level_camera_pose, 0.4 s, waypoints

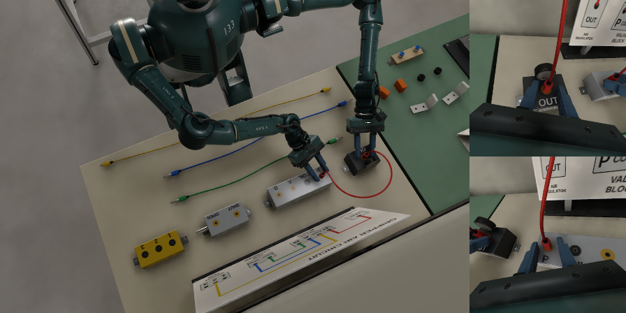R 270 1199 424, 56 61 -57, -72 1 -69, 36. L 422 1196 494, 7 60 -80, -100 1 -8, 36. Base. Camera 1267, -1 93 37, 100 1 0
R568800356556561443428501431036 L606799374507560420400501492036 B500500500

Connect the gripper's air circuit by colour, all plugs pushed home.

R548780363544578455442487420036 L601779386505577436402515512036
